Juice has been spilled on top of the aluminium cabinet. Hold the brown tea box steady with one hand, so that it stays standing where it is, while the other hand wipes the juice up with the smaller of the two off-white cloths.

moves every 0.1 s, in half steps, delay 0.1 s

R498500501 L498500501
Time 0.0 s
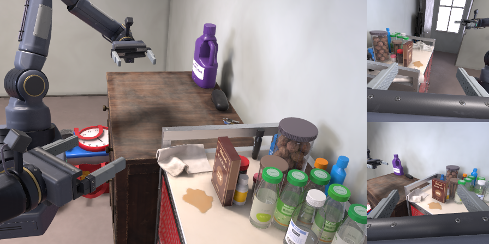C531 R471600387558507581581492442110e370581379 L472620542538507408407498462110e393568569

R501500504498500501500 L499500496502502499500
R507502508494498500500 L499500492506504498500
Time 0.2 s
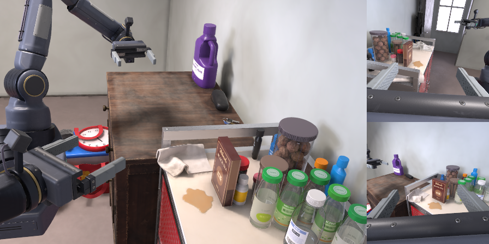C531 R471600387558508581581492442110e370581379 L472620541537508407407499463110e393568569

R518506519487496500500 L500500483511506494500
R527508528483496500500 L502502471517510489500
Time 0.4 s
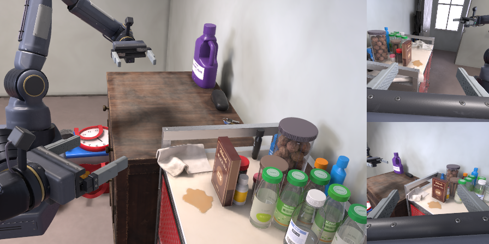C531 R473601389557511581582490444110e372580379 L472620540535510407406502465110e393568569

R540512541475494501500 L503506461525516487500
R553516551467492502500 L504508452532520484500
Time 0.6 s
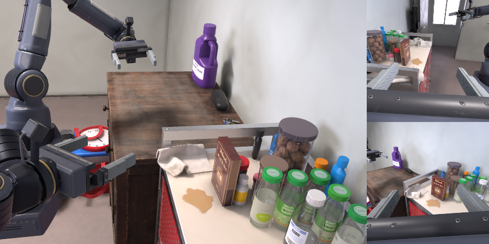C531 R477602393556519581583485446110e376577380 L472621535531517406405509471110e393568568

R560520559462492501500 L505508445537522480500
R568522564458490502500 L506510436543526478500
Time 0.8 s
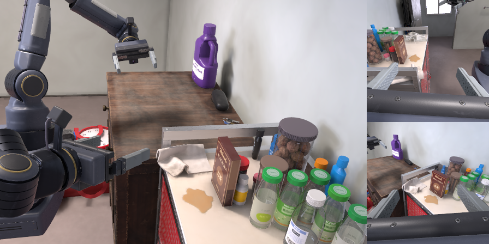C531 R484604399553530579585478452110e382573382 L473622529524528407404520481110e393566566

R568524564456490503500 L506510434545528477500
R572522567454490502500 L508510433545528477500
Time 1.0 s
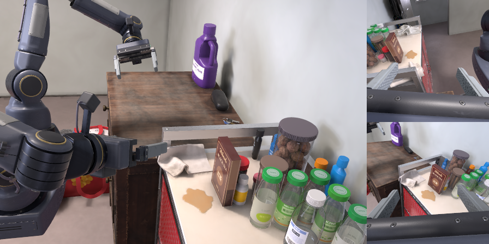C531 R491607406549544576587472460110e389569386 L474623522518541411405530495110e394565564

R571522566454490502500 L507510438545526477500
R570522564454490502495 L507508438545526477500
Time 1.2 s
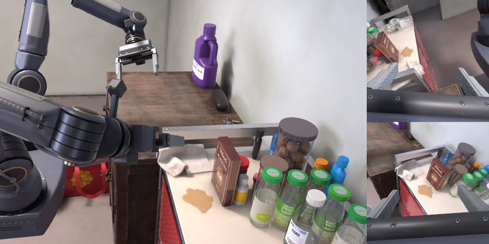C531 R499610413546556569589467468110e397565390 L475624515513554417408537510110e394565562

R570524564454490502500 L509508437545528477500
R570526564456490501488 L511510436545528477496
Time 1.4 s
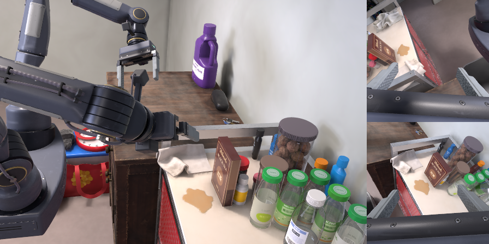C531 R507612420542568560590463478105e405562396 L476625508510567426413542526110e396564560

R570530562458490501500 L515512441545526477500
R570532562456490501490 L517516443544528475489
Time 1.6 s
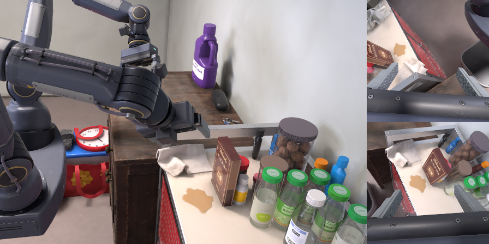C531 R515616427540577550591461488098e414560402 L478627502509577437420543542108e399564558

R566534559456490501500 L526526448544528475500
R569534560456490501492e581500592 L533534450545528477490
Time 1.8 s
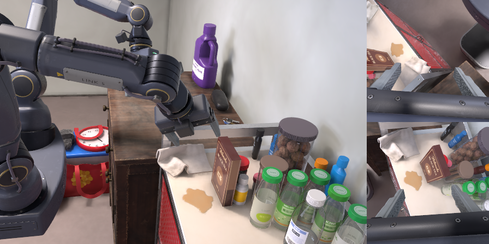C531 R522620433537585538592461499088e423560410 L481630496510586450429541557099e404564555

R565534555460492500500 L540540453545526477500
R559530551462492501494 L546546456544526475488
